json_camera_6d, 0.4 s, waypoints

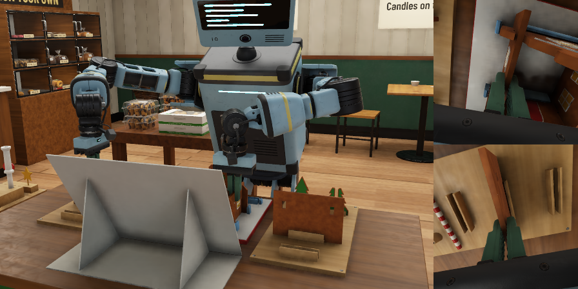R -369 89 1341, 1 97 25, -37 23 -90, 6. L 50 144 1239, 1 97 25, -94 -7 33, 6. Base. Camera 515, -1 -97 -24
{"right": {"position": [-0.369, 0.089, 1.341], "rotation": [0.931, 0.081, -0.356, -0.365, 0.234, -0.901], "gripper": 0.006}, "left": {"position": [0.050, 0.144, 1.239], "rotation": [-0.336, 0.237, -0.911, -0.942, -0.074, 0.328], "gripper": 0.006}, "base": [0.000, 0.000, 0.000]}

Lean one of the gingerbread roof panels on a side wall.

{"right": {"position": [-0.357, 0.049, 1.329], "rotation": [0.910, 0.071, -0.408, -0.412, 0.244, -0.878], "gripper": 0.000}, "left": {"position": [0.050, 0.142, 1.239], "rotation": [-0.336, 0.238, -0.911, -0.942, -0.074, 0.328], "gripper": 0.024}, "base": [0.000, 0.000, 0.000]}
